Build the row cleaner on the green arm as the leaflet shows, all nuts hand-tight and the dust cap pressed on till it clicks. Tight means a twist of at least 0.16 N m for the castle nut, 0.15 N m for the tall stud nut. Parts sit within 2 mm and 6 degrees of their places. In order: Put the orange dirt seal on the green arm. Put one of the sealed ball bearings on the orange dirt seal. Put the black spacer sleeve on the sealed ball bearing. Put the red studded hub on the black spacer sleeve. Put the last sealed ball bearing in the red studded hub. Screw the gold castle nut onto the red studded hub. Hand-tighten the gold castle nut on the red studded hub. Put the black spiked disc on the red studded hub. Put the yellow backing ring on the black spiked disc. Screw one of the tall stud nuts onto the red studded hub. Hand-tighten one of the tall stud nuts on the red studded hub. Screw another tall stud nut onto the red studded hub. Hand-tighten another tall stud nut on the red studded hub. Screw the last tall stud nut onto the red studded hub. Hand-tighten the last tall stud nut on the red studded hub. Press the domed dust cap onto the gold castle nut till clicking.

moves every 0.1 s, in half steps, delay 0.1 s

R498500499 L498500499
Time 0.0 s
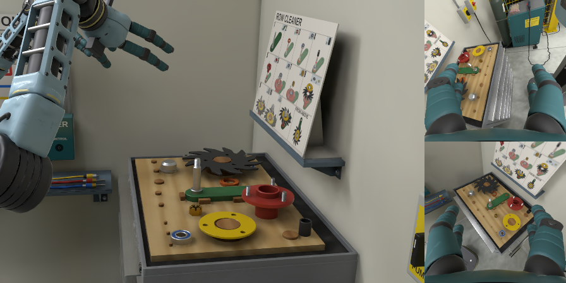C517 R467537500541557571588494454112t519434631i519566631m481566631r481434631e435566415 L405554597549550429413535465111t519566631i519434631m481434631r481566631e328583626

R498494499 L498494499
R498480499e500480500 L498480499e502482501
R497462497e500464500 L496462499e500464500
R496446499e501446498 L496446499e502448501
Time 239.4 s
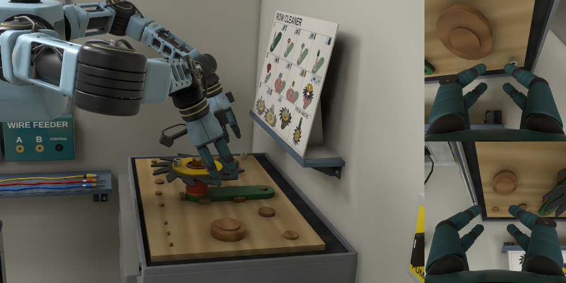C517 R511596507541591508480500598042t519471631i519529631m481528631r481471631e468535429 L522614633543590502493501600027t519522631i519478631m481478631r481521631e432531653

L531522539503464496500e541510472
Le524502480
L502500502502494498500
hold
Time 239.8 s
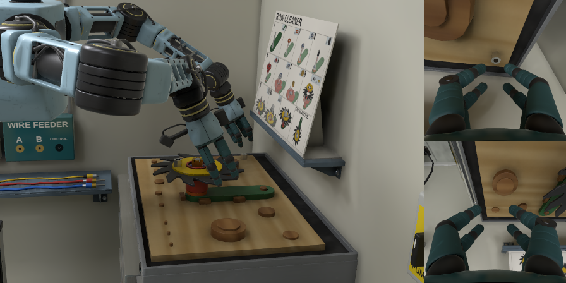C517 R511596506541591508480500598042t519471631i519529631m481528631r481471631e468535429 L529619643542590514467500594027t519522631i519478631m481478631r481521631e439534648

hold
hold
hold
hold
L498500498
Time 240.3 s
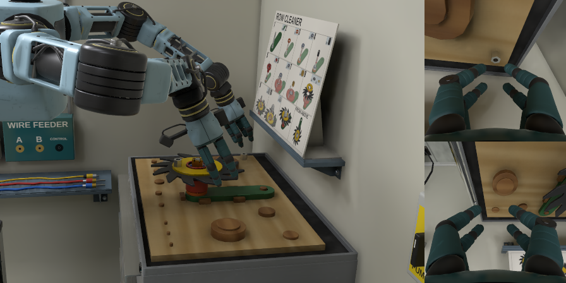C517 R511596506541591508480500598042t519471631i519529631m481528631r481471631e468535429 L529619642542589515466500594027t519522631i519478631m481478631r481521631e439534647

hold
hold
L498498498
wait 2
L496498499
L496500501500508502500
L493502503497522505500
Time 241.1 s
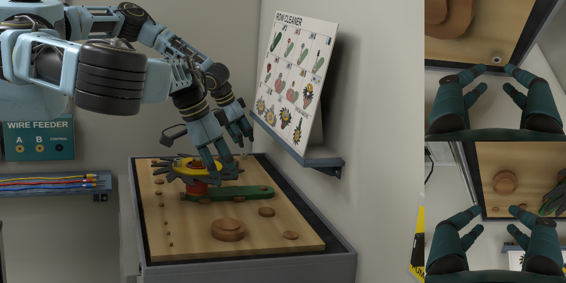C517 R511596506541591508480500598042t519471631i519529631m481528631r481471631e468535429 L529619642542589515466500594027t519522631i519478631m481478631r481521631e439534647

L493516505496532509500
L495534505498536512500
L503548505498530510500
L514550503
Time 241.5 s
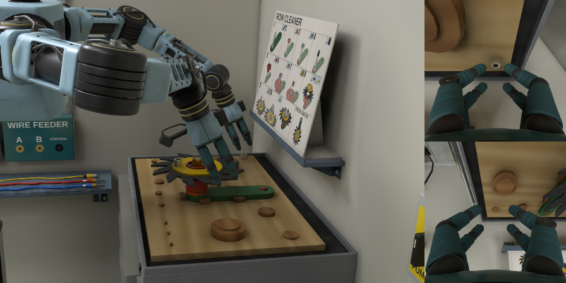C517 R511596506542591508480500598042t519471631i519529631m481528631r481471631e468535429 L529623643539592506484500599027t519522631i519478631m481478631r481521631e439536647

L522540502
L529524500
L527510499t500489499i500511500m500511500r500489500
Lt500496499i500505499m500505499r500496499
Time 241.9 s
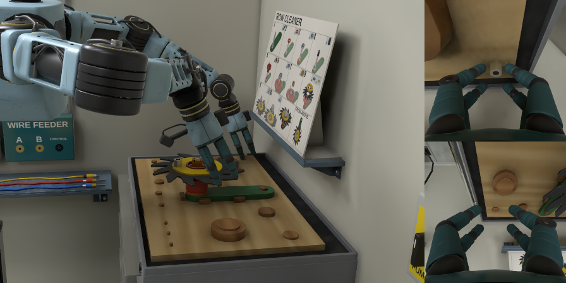C517 R511596506541591508480500598042t519471631i519529631m481528631r481471631e468535429 L533630643538593503489501599027t519521631i519478631m481478631r481521631e443543643

Lt500495500i500503500m500504500r500497500
Lt499500500m500505500r500496500
Lm500504500r500497501
Lm500505500r500496501
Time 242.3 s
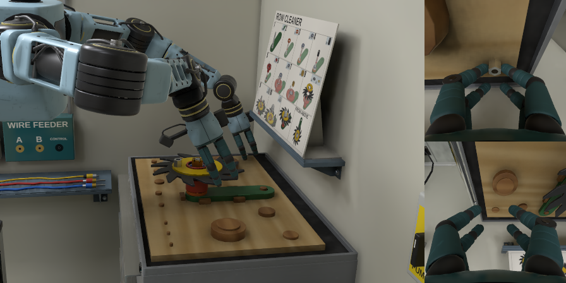C517 R511596506541591508480500598042t519471631i519529631m481528631r481471631e468535429 L535631643538592504489501599017t518516631i519482631m481485631r481515631e445544641

L498498500t500498500i500501500m500501500r500499500
Lt501494498i500509497m500507497r500493497
Lt501489496i500516494m500514494r500486494
Lt500487494i500520491m500517491r500483491
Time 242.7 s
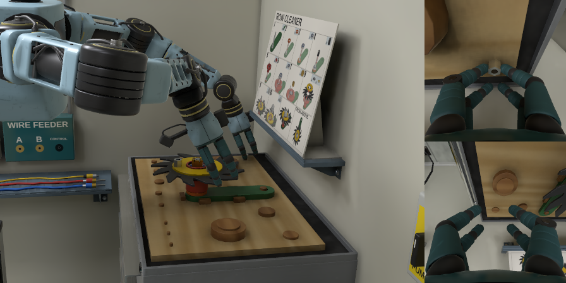C517 R511596506541591508480500598042t519471631i519529631m481528631r481471631e468535429 L535631643538592504489500599016t518515631i519483631m481489631r481512631e445544641

Lt500488495i500519492m500513494r500488494
Lt500487495i500520492m500512494r500488494
hold
Lt500488495
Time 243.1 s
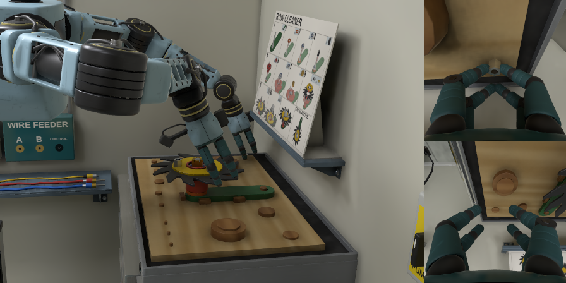C517 R511596506541591508480500598042t519471631i519529631m481528631r481471631e468535429 L535631643538592504489500599013t519513630i519484631m481495628r481506628e445544641

hold
hold
L482494498
L468488496502500500500
L462472496
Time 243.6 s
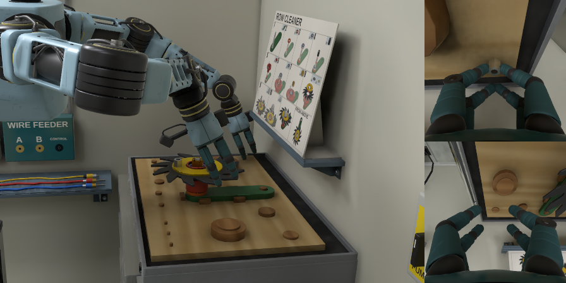C517 R511596506541591508480500598042t519471631i519529631m481528631r481471631e468535429 L534630643538592504489500599013t519513630i519484631m481495628r481506628e445544641

L464458495500496500500e474460527
L465452491500484500500
L463456482500468500500
L453464472500442502500e482474517
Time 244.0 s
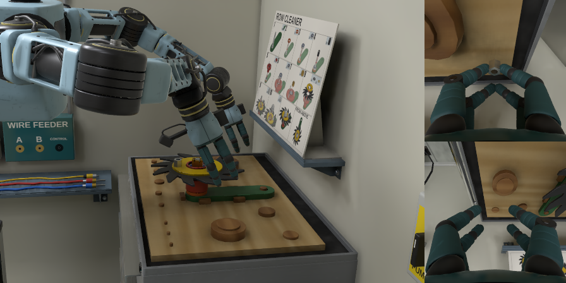C517 R511596507541591508480500598042t519471631i519529631m481528631r481471631e468535429 L528625643538592506486500599013t519513630i519484631m481495628r481506628e440537647

L442470462500420502500
L432472451500402500500
L430474443500390500500i501520491
L434474433500384500500
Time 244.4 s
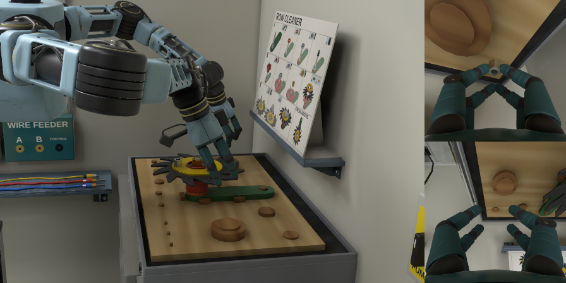C517 R511596506541591508480500598042t519471631i519529631m481528631r481471631e468535429 L519619637532592521446500584013t519513630i519484631m481495628r481506628e437533649

L440472424500382500500i501520491e552492455
L448470416502382500500i501520491
L455468411502382500500i501520491
L462468406500382502500i501520491
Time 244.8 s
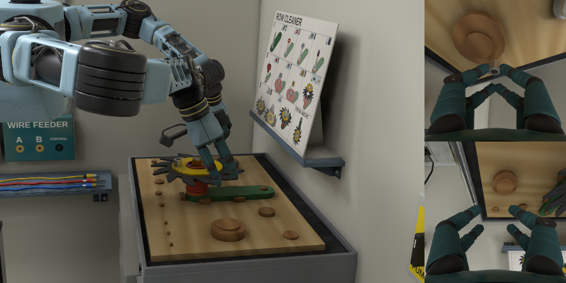C517 R511596506541591508480500598042t519471631i519529631m481528631r481471631e468535429 L507614623509592537402501520013t519513630i519484631m481495628r481506628e443531644

L467466403500382502500i502520491e554506434
L469466400500382502500i502521491e548500434
L474464397500382500500t500489496i502521491e544498435
L477464395500382500500i502521491e534504446
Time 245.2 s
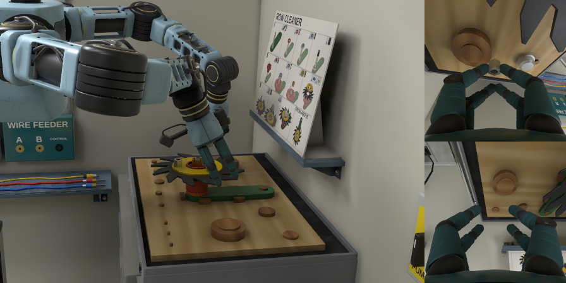C517 R511596506541591508480500598042t519471631i519529631m481528631r481471631e468535429 L501608606482592533413501451013t519513630i519484631m481495628r481506628e452532633

L480464396500384500500i502520491e526504454
L482466396498386500500i502520491e519506465
L484468399498388500500i502520491e513502474
L485472411498402502500i502520491
